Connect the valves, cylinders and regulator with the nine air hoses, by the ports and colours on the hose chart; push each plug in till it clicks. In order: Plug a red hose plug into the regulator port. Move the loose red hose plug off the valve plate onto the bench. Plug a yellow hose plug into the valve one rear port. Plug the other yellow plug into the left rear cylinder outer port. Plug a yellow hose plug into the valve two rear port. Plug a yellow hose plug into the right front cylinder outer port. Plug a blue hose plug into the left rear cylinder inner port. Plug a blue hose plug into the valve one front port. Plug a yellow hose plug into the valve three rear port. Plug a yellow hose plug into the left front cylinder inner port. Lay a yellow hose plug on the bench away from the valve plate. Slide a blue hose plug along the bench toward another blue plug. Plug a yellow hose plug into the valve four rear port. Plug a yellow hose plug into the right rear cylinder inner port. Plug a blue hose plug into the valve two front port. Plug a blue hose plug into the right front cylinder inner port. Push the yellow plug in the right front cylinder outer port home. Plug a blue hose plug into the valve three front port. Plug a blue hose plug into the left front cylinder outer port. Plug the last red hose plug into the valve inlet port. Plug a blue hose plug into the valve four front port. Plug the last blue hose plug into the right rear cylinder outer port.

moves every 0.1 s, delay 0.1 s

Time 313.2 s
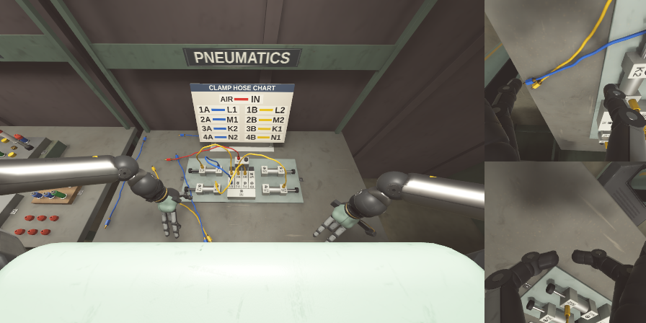C557 R595675288500600500430500429014t500483629i523601631m500515631r477602629e646557256 L439674299529595492516503599117t500566648i523397629m500432649r477398629e366561275 E500557

hold
hold
R476502497500501500500 L490497500500498502500t500498500m500503500
R453504494e485512547 L481494502499496504500t500494500m500507500
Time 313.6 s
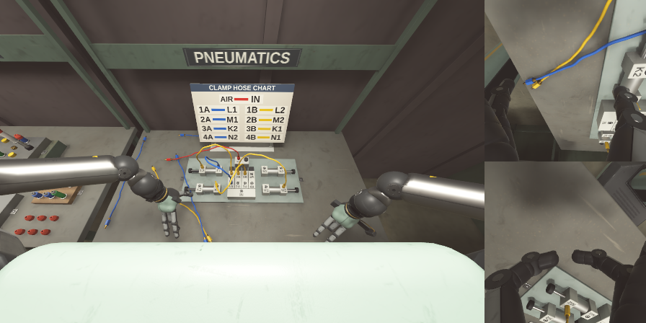C557 R594675288500600500429500429014t500483629i523601631m500515631r477602629e645557256 L439674299528596492516503599126t500574645i523397629m500427647r477398629e366561275 E500557

R444505493499501501500e478514557 L477493503499495505500t500491500m500509500
R444504494499502501500 L477493503499495505500t500490499m500510499
R444505492 L478493502499495505500t500491499m500510499
R445505492 L478493502499494505500t500492500m500511500
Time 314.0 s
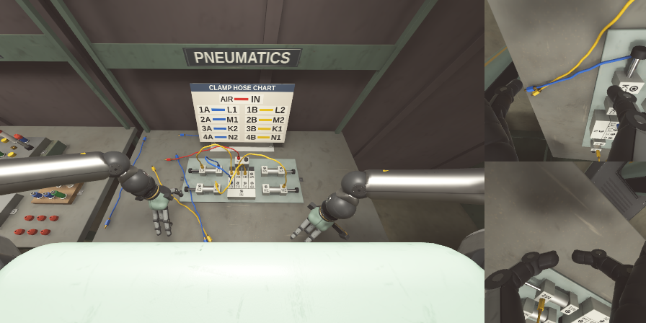C557 R570677285499600499428498431014t500483629i523601631m500515631r477602629e637564278 L429671300522597492508506599107t500564645i523397629m500439647r477398629e364558271 E500557

R446505492499501501500 L478493502499494505500t500494500m500511500
R445505493499502501500 L479493502500495505500t500494500m500511500
R446505493e443521542 L479493502500495506500t500493499m500511497
R445505494500501501500e439519536 L478493502499495506500t500492500m500511493
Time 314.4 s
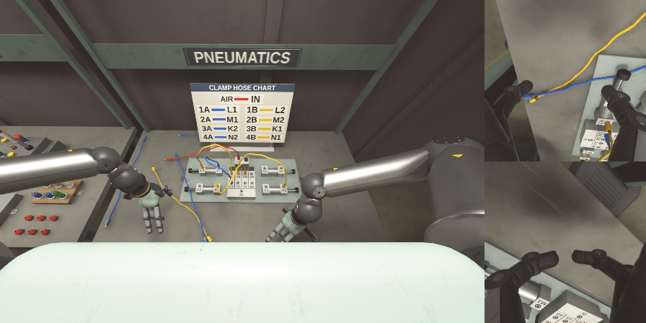C557 R547680282498600498427497432014t500483629i523601631m500515631r477602629e616575299 L420669302516599493499507600087t500556645i523397629m500452646r477398629e362556267 E500557

R445505493500501501500 L478493503499494505500t500492500m500511489
R446505493499502501500 L479493503500494505500t500491498m500510487
R446504493 L480493502500495506500t500491495m500510491
R447504493499501501500 L480493502500495506500t500491492m500510495
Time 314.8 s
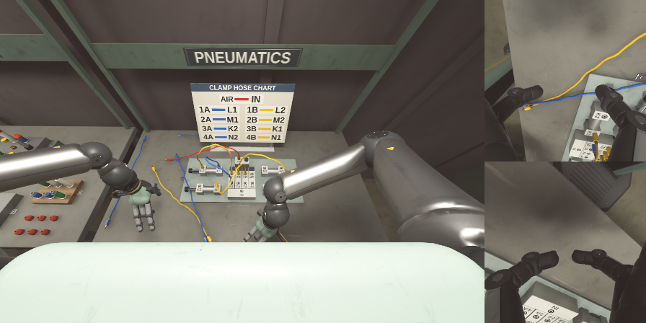C557 R523682279497600497425496434014t500483629i523601631m500515631r477602629e590583311 L410666303509599493490508599062t500547645i523397629m500467633r477398629e362555263 E500557

R447505493500501501500e442510507 L480493502500495505500t500491489m500510498
R447505493500502501500e438500507 L481493502500495505500t500491487m500510499
R446504493e440498503 L488495501t500490491m500510500
R446504493499501501500e447503496 Lt500492495m500505500
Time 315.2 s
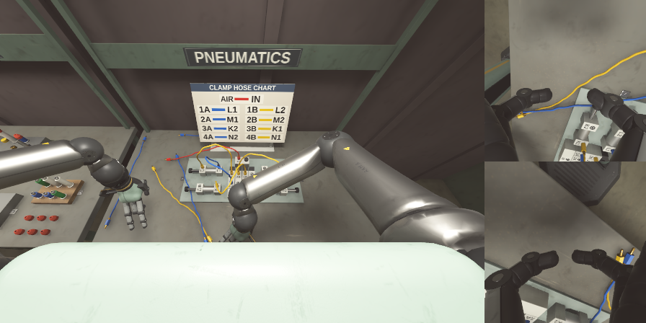C557 R499684276496600496424495435014t500483629i523601631m500515631r477602629e564588315 L401663304502600493482507598038t500534632i523397629m500479630r477398629e361554261 E500557

R447505493499501501500 Lt500493499m500504500
R447505494500501501500 Lt500494500
R447505493500501501500 Lt500493501m500502500
R450504493499501501500 Lt500494500
